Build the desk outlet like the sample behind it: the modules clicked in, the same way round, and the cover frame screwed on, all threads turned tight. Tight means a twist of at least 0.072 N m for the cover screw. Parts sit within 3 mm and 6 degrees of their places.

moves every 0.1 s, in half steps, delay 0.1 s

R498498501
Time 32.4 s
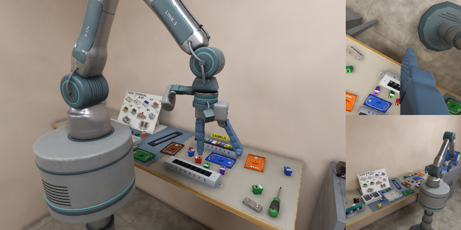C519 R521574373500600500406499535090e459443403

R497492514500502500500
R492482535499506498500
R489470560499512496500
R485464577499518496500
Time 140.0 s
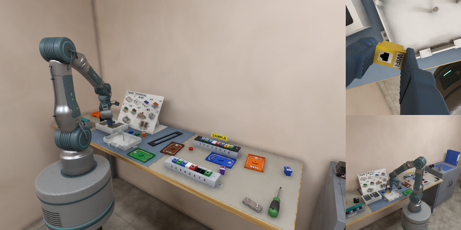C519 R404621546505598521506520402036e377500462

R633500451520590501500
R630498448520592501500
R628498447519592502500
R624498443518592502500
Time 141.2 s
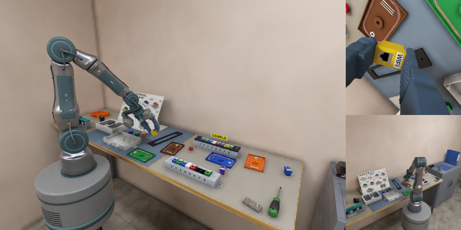C519 R476621509542588521414531541036e383500465

R606500411526590514500
R604500408523590518500
R602500404520590523500
R597502402518588527500
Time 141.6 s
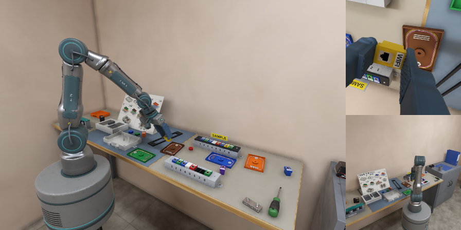C519 R494621493540591512447513584036e397502468

R595502399515586531500
R594502397513586533500
R594502398509582534500
R595502398506576533500
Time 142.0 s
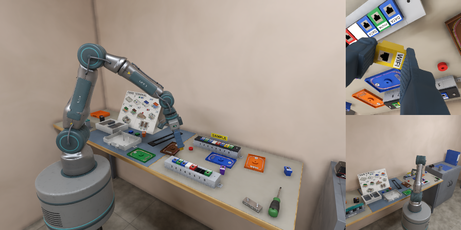C519 R514621473521598503503497600036e419509466

R591506403505570530500
R586512407504562524500
R576522419501552516500
R563534433500542511500
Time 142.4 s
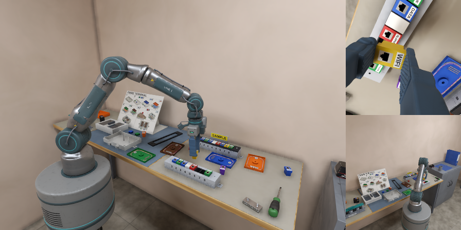C519 R534625453501600500550499587036e442523459

R542546455500528504500
R522552475501518502500
R509534492
R500512497499502498500
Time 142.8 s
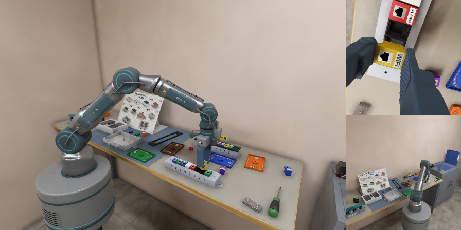C519 R539634448499600501559500580036e451532456

hold
hold
hold
hold
R496498501
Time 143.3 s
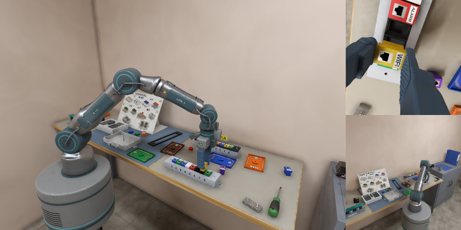C519 R538634448500600500559500581036e451531456

hold
R496496501
hold
hold
R497498500
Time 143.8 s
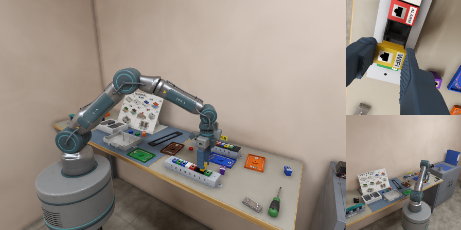C519 R538634448500600500559500581036e451531456

R497500500
R500504500
R500508500
R499510498
R497510500
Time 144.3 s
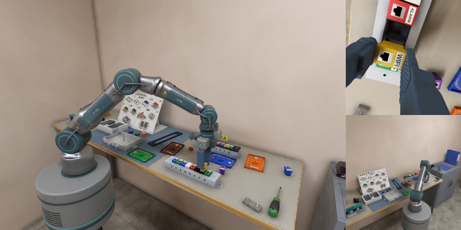C519 R538636448500600500559500581036e451532456

R497510500
R497510500
R497510500
R497508500
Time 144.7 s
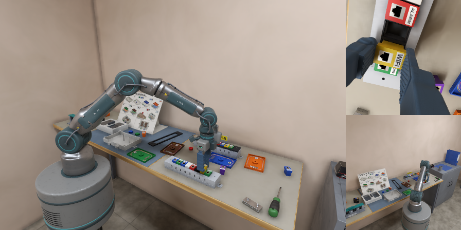C519 R538638449500600500559500581036e452533456

R497504500
R499502498
hold
hold
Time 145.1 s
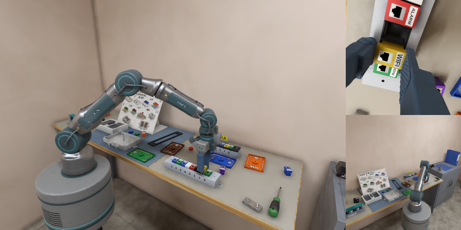C519 R538639449500600500559500581036e453533456

R497498500
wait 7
R497496500500500500511
hold
hold
hold
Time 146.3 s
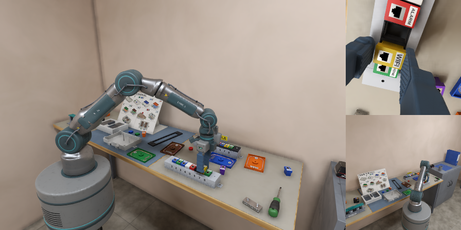C519 R538639449499600500559500581048e452533456

R499494498
R500482500
R498472501500500500504
R490472500
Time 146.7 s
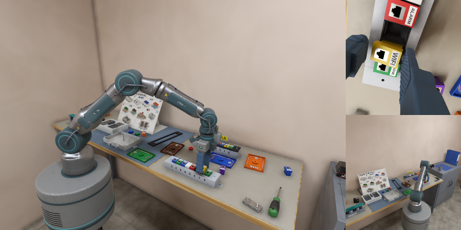C519 R539637449500600500559500581051e452532456

R481480494
R474488482
R474498472
R482512476
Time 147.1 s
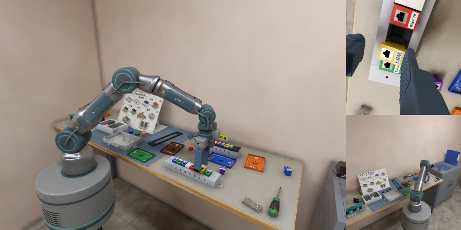C519 R535634447499600500559500581052e448529455

R492524489
R496530498
R495534496500500500500
R496528495
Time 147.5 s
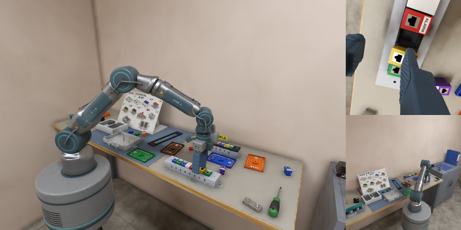C519 R534637445501600501559499581052e449530454

R495526496
R495528496
R494528495
R494532495
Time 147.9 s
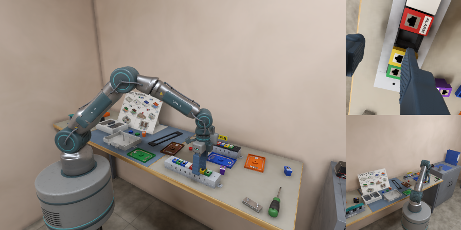C519 R534638445501600501559498581052e450530454

R494532495
hold
hold
R492502493
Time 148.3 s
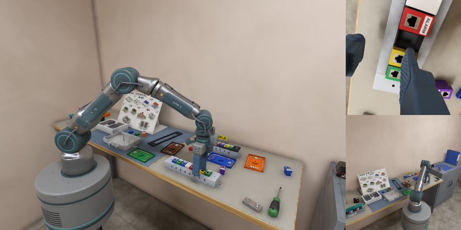C519 R534639445502600501559498581052e450531454

R492476496
R492454499494492502500
R492438513492478499500
R492440540486460498500
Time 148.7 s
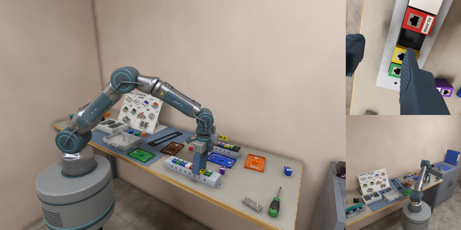C519 R534632445500600498554501584052e447527455

R492444569482442497500
R489454591477428494500
R489464601475418490500
R491474601476414485500
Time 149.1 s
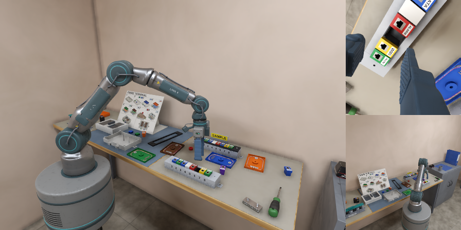C519 R532624460507599487516512598052e439521467

R493478599481412481500
R493482598484412478500
R493482599488412476500
R492482606492414474500
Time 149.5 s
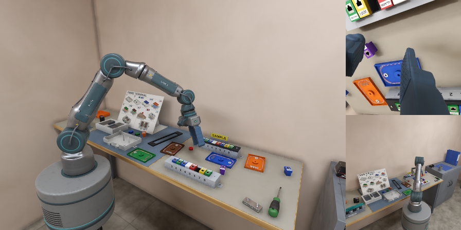C519 R531620481530594484458528587052e427514474

R491480610496416473500
R491480612501422476500
R490482609504432479500
R491484590505450484500
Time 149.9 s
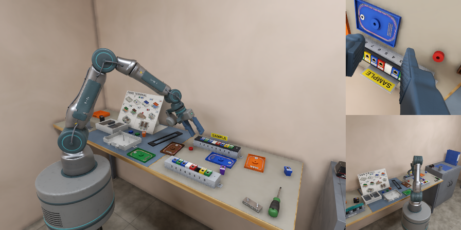C519 R529616506551586508422542546052e419510476

R492488566506468489500
R494492535505484496500
hold
hold
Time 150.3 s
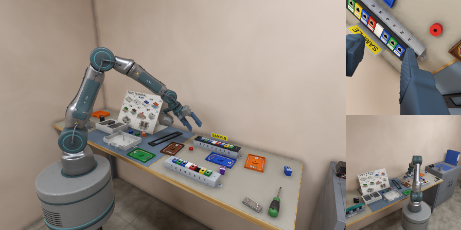C519 R529615515553583518418545534052e419510477

hold
R498496498
hold
hold
R498496498
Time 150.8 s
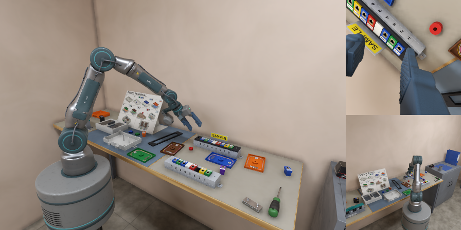C519 R529615515553583518418545535052e419510477

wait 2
B499498500
B498493500
B495486500
B492478500
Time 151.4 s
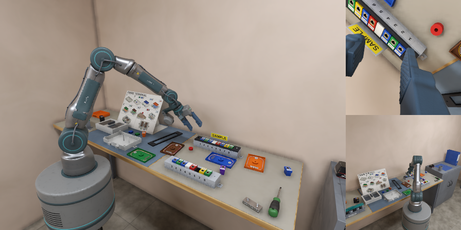C519 R531615513553583518418545535052e421510475

B489470500
B486462500
B483456500
B481450500
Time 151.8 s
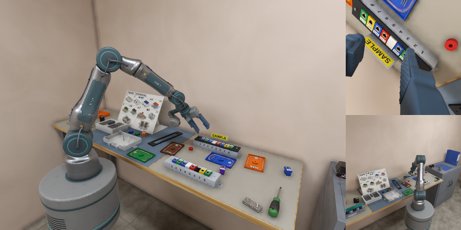C519 R545615501553583518418545535052e432510465

B480445500
B478440500
B477436500
B475433500
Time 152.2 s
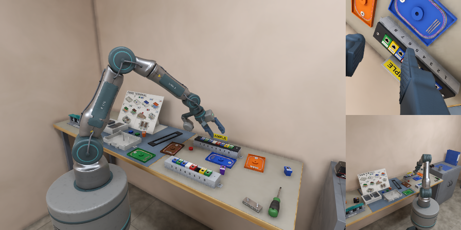C519 R562615486553583518418545535052e452510448

B474430500
B474429501
B474429501
B474430500
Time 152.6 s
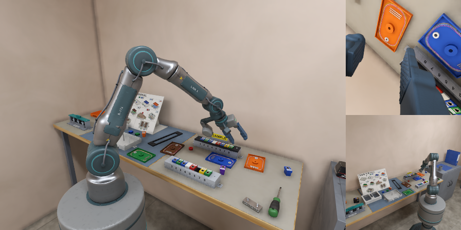C519 R585615466553583518418545535052e475510428

R496496499 B474431500
B476433500
B477436500
B478441500
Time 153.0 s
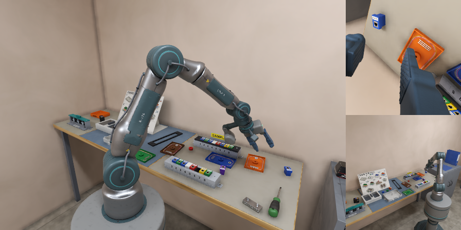C519 R610615445553583518417545535052e497510409

B480446500
B482451500
B484457500
B486464500
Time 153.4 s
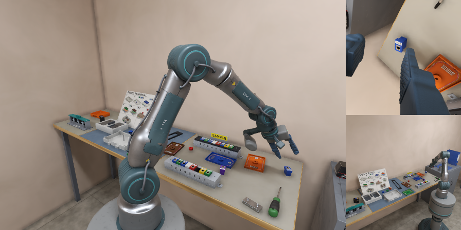C519 R624615432553583518417545535052e513510394

B489471500
B492478500
B495486500
hold
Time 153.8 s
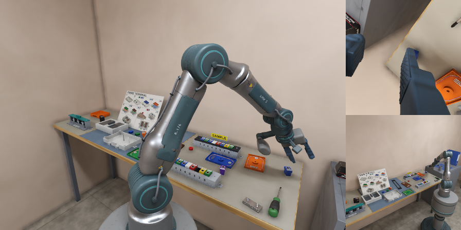C519 R632615425552583518417545535052e521509387

hold
hold
R509504514498498500500 B500500500
R521512532494492499500
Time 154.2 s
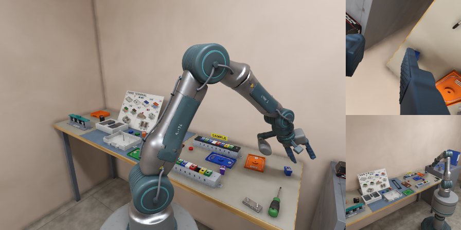C519 R632615426552583518417545534052e522510388

R526518543473470498500
R525518542452446493500
R521516536438432492500
R518514530436430490500
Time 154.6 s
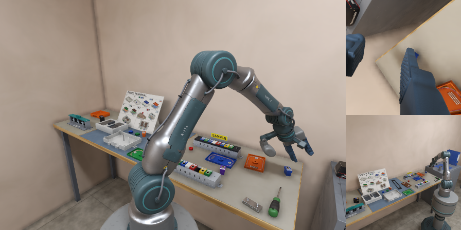C519 R638620436550586508416551483052e530515395

R517510526435432490500
R518510525435432490500
R518512524436432488500
R519516524436434487500
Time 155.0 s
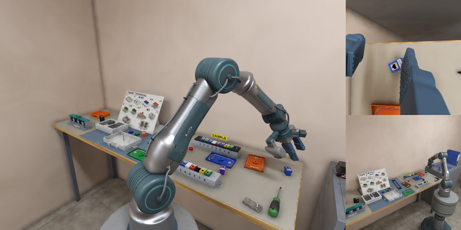C519 R643623441556583495442535426052e534520403

R518518526435436483500
R519524529438438482500
R514532524451452486500
R510534513469468490500
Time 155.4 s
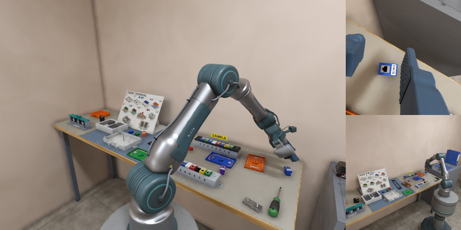C519 R646630447567574488479504402052e537526410

R504522505486484494500
R498508500
R496496501500500498500
R498496498
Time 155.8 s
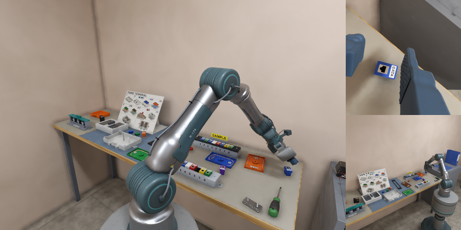C519 R646632447569572488483500401052e539528412

hold
R500500498
R499510496
R499526492
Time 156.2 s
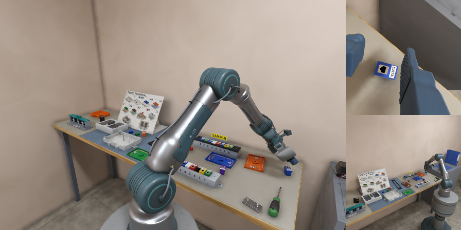C519 R647633447569572488483500401052e539528412

R499544492
R499552494500502500500
R500544498
R498528498502500500492
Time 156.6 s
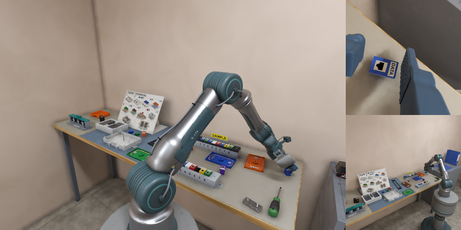C519 R647644446568572488482500402052e543533414

R496512503
R496502503500500500500
R499498504
hold
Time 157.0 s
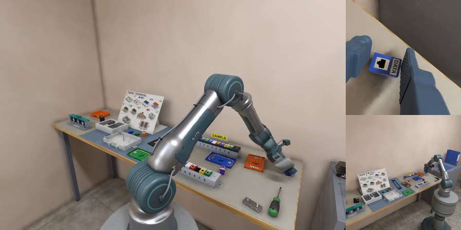C519 R647645447568572488482500402044e544534415

hold
R498496498500500500460
R498496498500500500460
R498496498500500500490
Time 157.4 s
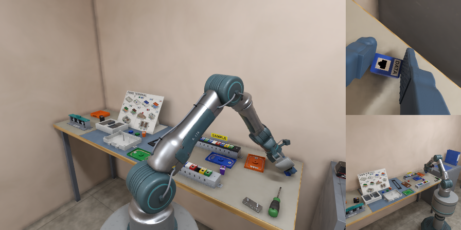C519 R647645447568572488482500402036e544534415

R498496498500500500490
R498496498500500500490
hold
hold
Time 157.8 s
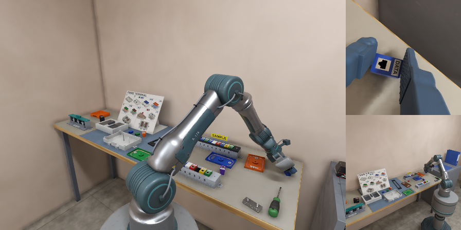C519 R647645447568572488482500402036e544534415

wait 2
R496474499
R494450499502502500500
R486424499506508501500
R471416497511518502500
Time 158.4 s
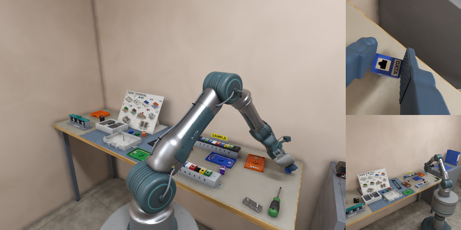C519 R646634447567573487479503402036e540530413

R442416499522538507500
R415428499532558512500
R399450503538572513500
R395474501537578515500
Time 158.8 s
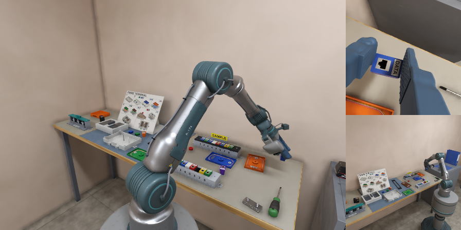C519 R629622447555581479441520422036e530521410

R398490501534582515500
R401498500534582515500
R405500503530582516500
R408502503528584516500
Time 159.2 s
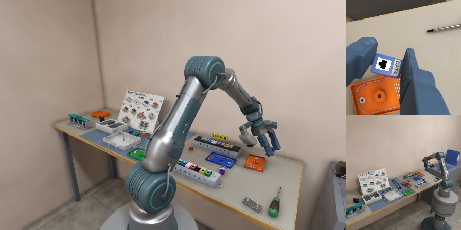C519 R612621447536589473410526465036e525518410

R410502503526584517500
R409502503524586517500
R410500502520586520500
R412500505518586521500
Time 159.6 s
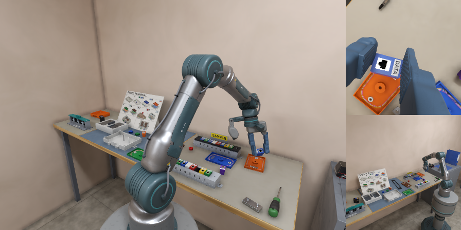C519 R594621448509596475405516527036e523516409

R411500505516586522500
R411500505511586523500
R411498504510586525500
R411498505508586527500
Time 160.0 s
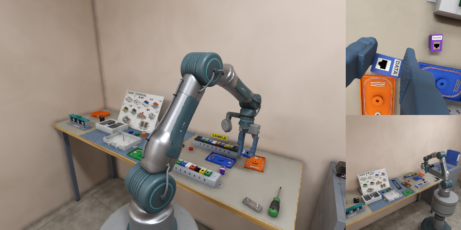C519 R575621450479597489442497582036e522514405

R408498507506584531500
R406498508505584534500
R402498509502582536500
R397498510502582538500
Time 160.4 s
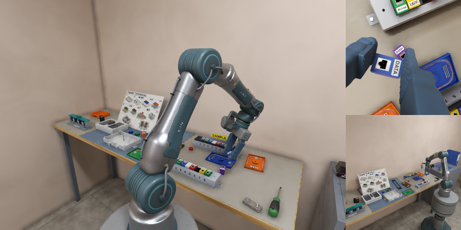C519 R558621452459591508491488599036e519511400

R391500511500580540500
R390504510500576542500
R396514508499564538500
R409526507499552534500
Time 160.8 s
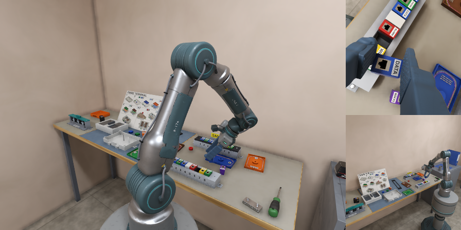C519 R535623454446576535549494587036e513507394

R437538505499534524500
R466542500499518514500
R486530497499508506500
R493512497
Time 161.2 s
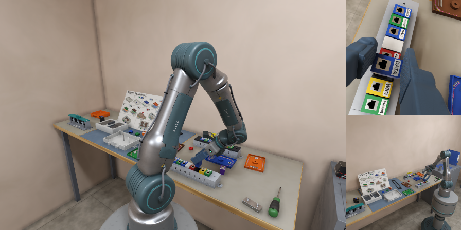C519 R529630455444572542560500580036e515509395

hold
hold
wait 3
R499500498
hold
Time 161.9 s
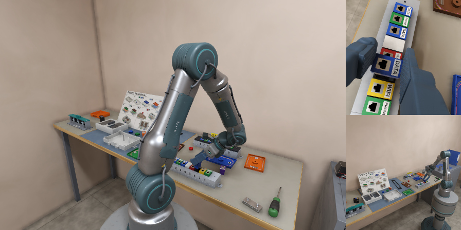C519 R528630455445572542560500580036e515509395

hold
hold
R499500498
R503506498498502501500
R503510498
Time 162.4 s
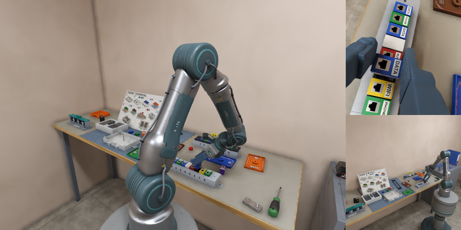C519 R529631455444572542560500580036e516509396

R499512498
R497514500
R497514500
R499512498
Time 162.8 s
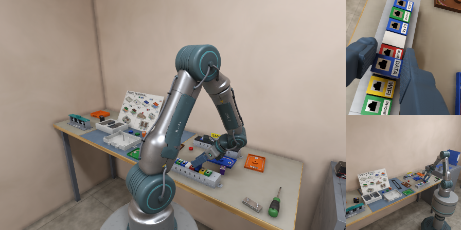C519 R529634455444572542561501580036e519510397

R499508498
R499506498
R497504500
hold
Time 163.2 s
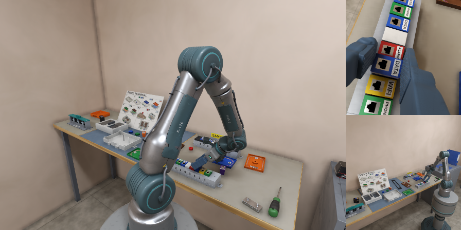C519 R529636455444572542561501580036e520511398

hold
R497498500
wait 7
R497498500500500500511
hold
hold
hold
hold
